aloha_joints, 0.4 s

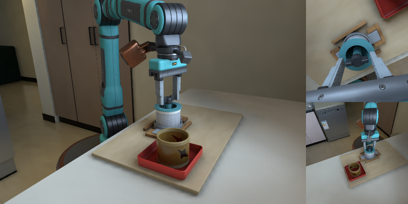R joints 37 0 100 0 80 166, 534 -358 110, 0 0 -100, -40 -92 0, 56. Camera 775 -963 321, -41 85 -32, 90 43 -2
[0.649, -0.003, 1.745, 0.004, 1.399, 2.905, 0.51]

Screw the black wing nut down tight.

[0.648, -0.002, 1.742, 0.003, 1.402, 2.627, 0.51]
